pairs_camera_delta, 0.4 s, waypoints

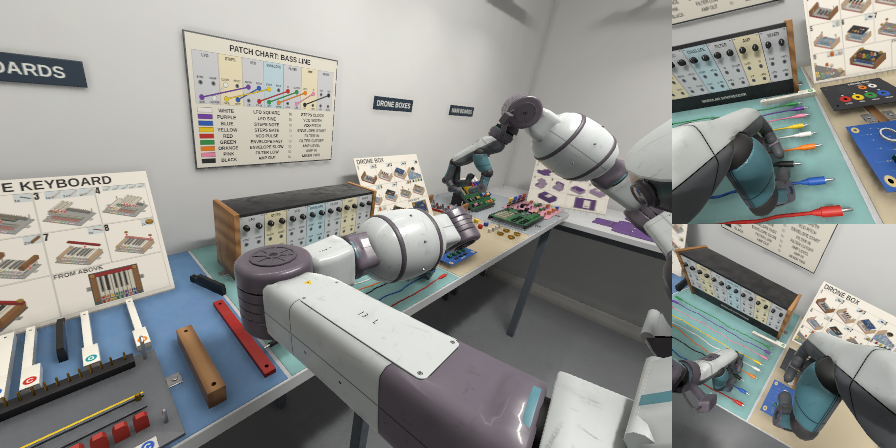R 375 -85 872, -4 99 10, -69 -11 72, 8, tips 24 38 133, 26 78 135, 9 54 93. L 231 150 899, 16 79 58, 81 23 -54, 7, tips 24 -39 133, 26 -78 135, 8 -54 93. Base. Camera 450, 7 -93 -36

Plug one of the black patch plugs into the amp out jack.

R: position x=+0 y=+0 z=+0 grip=+1 thumb thumb_x=+0 thumb_y=-1 thumb_z=+0 index index_x=+0 index_y=+1 index_z=+0 middle middle_x=+0 middle_y=+0 middle_z=+0 | L: position x=+0 y=+0 z=+0 rotation rx=+0.0 ry=+0.0 rz=-0.1 grip=-7 thumb thumb_x=+0 thumb_y=-6 thumb_z=+0 index index_x=+1 index_y=+7 index_z=+1 middle middle_x=+0 middle_y=+0 middle_z=+0
